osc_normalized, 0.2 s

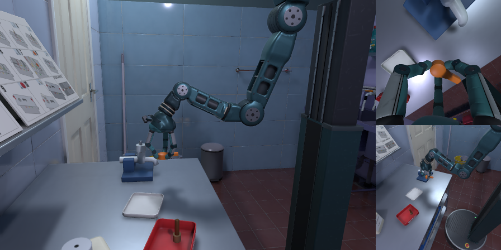R 504 31 122, 0 0 -100, -93 -36 0, 29, tips 0 -24 152, 20 12 152, -19 11 152. Base. Camera 438 945 458, -3 -97 -24, -100 2 1

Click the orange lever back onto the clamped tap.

[0.122, -0.128, 0.173, 0.002, 0.001, -0.073, 0.81, 0.000, 0.000, 0.000, 0.000, 0.000, 0.000, 0.000, 0.000, 0.000, 0.000, 0.000, 0.000]
